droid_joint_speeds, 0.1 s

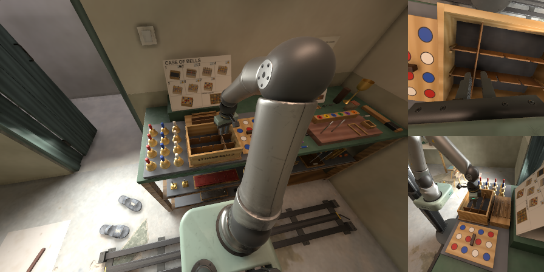R joints 18 18 11 118 -5 44 -17, 464 -59 141, 0 0 -100, -24 97 0, 18. Torso joints 517. Camera 7 136 703, 62 -12 -77, -18 -98 0

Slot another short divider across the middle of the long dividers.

[0.08, -0.02, 0.14, -0.19, -0.04, 0.22, -0.64, 0.84, 0.000]
